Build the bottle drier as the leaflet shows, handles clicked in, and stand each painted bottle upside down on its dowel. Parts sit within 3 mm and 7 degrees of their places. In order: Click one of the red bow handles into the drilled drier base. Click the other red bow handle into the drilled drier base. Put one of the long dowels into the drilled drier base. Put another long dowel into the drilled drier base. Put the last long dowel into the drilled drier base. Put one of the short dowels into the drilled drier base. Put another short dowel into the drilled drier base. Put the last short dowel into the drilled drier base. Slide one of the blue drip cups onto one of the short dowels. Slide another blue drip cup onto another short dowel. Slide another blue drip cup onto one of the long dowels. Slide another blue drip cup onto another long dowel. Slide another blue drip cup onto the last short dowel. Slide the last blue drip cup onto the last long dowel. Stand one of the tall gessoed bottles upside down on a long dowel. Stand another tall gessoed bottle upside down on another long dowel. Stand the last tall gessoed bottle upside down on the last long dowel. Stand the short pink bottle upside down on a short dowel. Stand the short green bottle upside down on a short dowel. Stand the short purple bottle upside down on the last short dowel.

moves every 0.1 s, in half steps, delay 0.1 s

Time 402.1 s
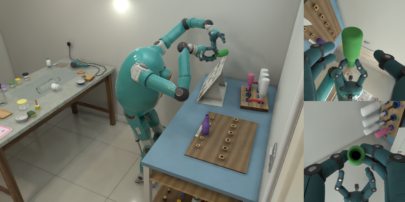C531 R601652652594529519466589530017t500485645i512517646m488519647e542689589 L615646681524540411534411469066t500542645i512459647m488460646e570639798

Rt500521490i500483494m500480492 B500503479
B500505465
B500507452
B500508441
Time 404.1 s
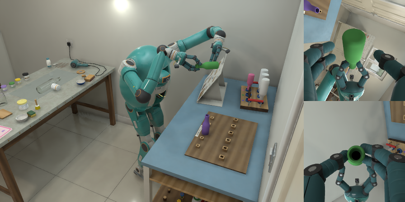C531 R567652610591529470485589543017t500485645i512517646m488519647e485689585 L594649626470539413514411456066t500542645i512459647m488460646e615643749

L488516466499504501500
L488514469
L492512476
L495506487
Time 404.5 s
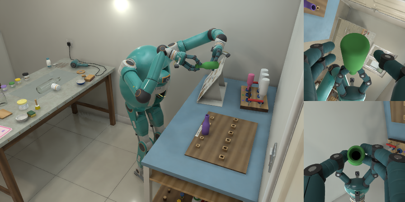C531 R567652610591529470485589543017t500485645i512517646m488519647e485689585 L592653618465537414514411456066t500542645i512459647m488460646e616645742

hold
hold
Lt500496500i500504500m500504500
Rt500521491m500479491 Lt500495500i500505500m500505500
Lt500495500i500505500
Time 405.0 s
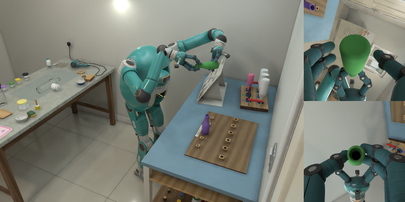C531 R567652611591529470485589543017t500485645i512517646m488519647e485689585 L591653617466537414514411456063t500541645i512461647m488461646e616645741

Lt500495500i500505500m500505500
Lt500495500i500505500m500505500
Lt500495500i500505500m500505500
Lt500496500i500505500m500505500
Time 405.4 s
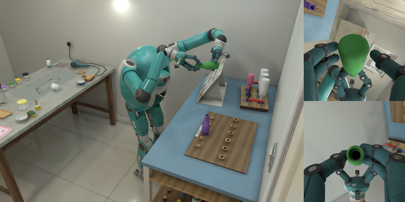C531 R567652611591529470485589543017t500484645i512517646m488518646e485689585 L591653617466537414514411456051t500535645i512466647m488467646e616645741

Lt500496500i500505500m500504500
Lt500496500i500505500m500504500
Lt500496500i500505500m500504500
Lt500501500i500501500m500504500
Lt500492498i500506498m500505499
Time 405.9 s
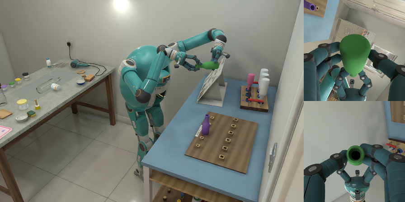C531 R567652610591529470485589543017t500484646i512517646m488518646e485689585 L591653617466537414514411456042t500530645i512471647m488471646e616645741

Lt500483495i500513496m500512497
Lt500475492i500518495m500517495
Lt500477492i500518495
Lt500477492i500519495m500518495
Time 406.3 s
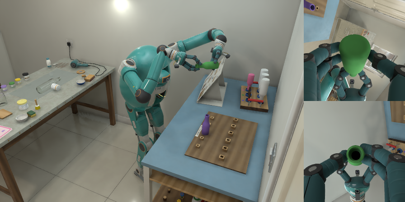C531 R567652611591529470485589543017t500484646i512517646m488518646e485689585 L591653617466537414514411456038t500528645i512473646m488472646e616645741

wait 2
Rt500512495i500492497m500490496
Rt500499500i500499500m500499500
Rt500498500i500501500m500501500
Rt500498500i500503500m500502500
Rt500497500i500504500m500504500
Rt500491500i500508500m500508500
Rt500487500i500513500m500512500
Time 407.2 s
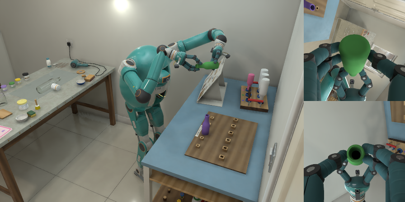C531 R567652611591529470486589543025t500480646i512521646m488522646e485689585 L591653617466537414514411456038t500528645i512473646m488472646e616645741

Ri500510500m500508500
Ri500505500
hold
R489496503
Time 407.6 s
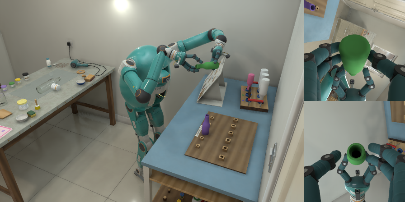C531 R567652611591529470486589543046t500468646i512531646m488531647e485689585 L591653617466537414514411456038t500528645i512473646m488472646e616645741

R468490511
R455486515i500501500m500501500
R452484515e481476491
R457486514493498504500e466462487 L507502507507498498500
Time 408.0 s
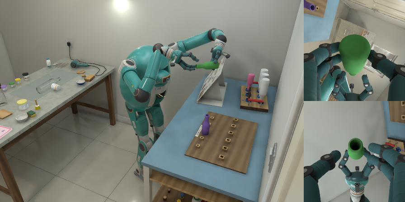C531 R560649613591529470486589542047t500468646i512531646m488531647e483687585 L591653617466537414514411456038t500528645i512473646m488472646e616645741

R462490508483494512500e459456486 L523504516518494495500
R469496498471490519500 L542508529532490492500
R471506487458486527500 L559520539545486490500
R477510475451482531500 L569522543549482489500
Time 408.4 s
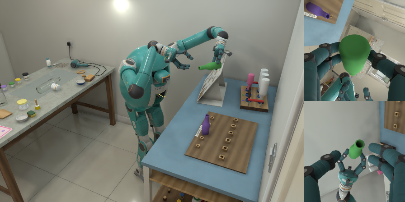C531 R552648614589533470474593526047t500468646i512532646m488532647e475679582 L598656622472554420513420442038t500528645i512473646m488472646e614641741

R483520462450478532500 L575526546549480486500
R490528452449476534500 L578528549549480483500e481466479
R494530448447476533500 L576530550548478482500e481470476
R496532446449474534500 L575530549545478482500e484478476
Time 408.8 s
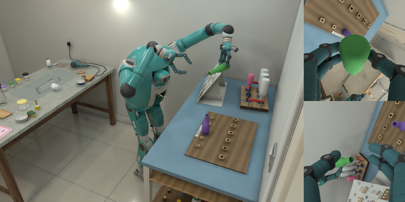C531 R549653605585543469451585484047t500468646i512532646m488532647e464677580 L615662633490581442516444419038t500528645i512473646m488472646e611635739

R500538445450474535500 L578536552542476482500e489484471
R500530445450472532500 L576526550539478479500e487484476
R500536445451470534500 L576532553539478479500e492492470
R499536446453468535500 L576532553536478479500e494496475
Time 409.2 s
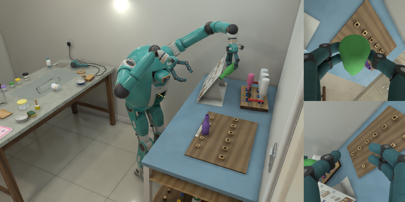C531 R548661593579552467439557444047t500468646i512532646m488532647e455677580 L632669645510595470526469409038t500528645i512473646m488472646e608631734

R497530448453468535500 L575530552533478477500
R496528452457468534500 L575530555533478477500
R495524459464470529500 L575530557532480475500
R492518468471476522500 L572528558529480475500
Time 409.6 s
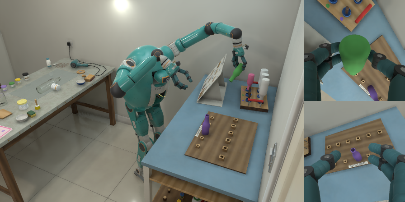C531 R548667583573560467445522420047t500468646i512532646m488532647e450676580 L647675656526596494536485408038t500528645i512473646m488472646e607630729

R492512479478482518500 L572528558529480475500
R494506489486488512500 L572530558529480472500
R497502494 L574532559528480471500
L571532559529482470500e504514479
